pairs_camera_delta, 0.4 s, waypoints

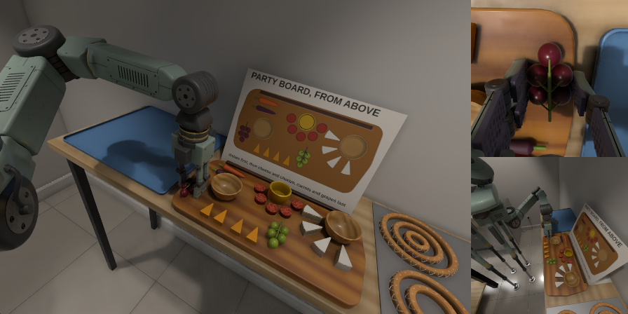R -116 71 546, -16 80 58, -88 -38 28, 43. Base. Camera 435, 16 -80 -58

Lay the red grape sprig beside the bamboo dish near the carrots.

position x=+0 y=+0 z=+0 rotation rx=+0.2 ry=+0.5 rz=+0.3 grip=+15 | base forward=+0 left=+0 turn_left=+0.0
